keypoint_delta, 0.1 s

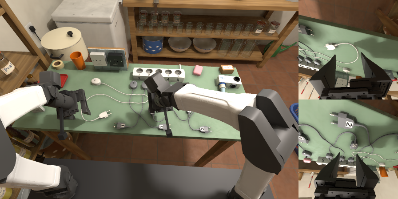R 44 603 365, -10 83 55, -99 -2 -15, 48. L -308 610 337, 14 91 39, -96 22 -17, 75. Camera 1496, 0 82 57, 100 0 0

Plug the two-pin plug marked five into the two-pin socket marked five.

R477515506494499501503502498
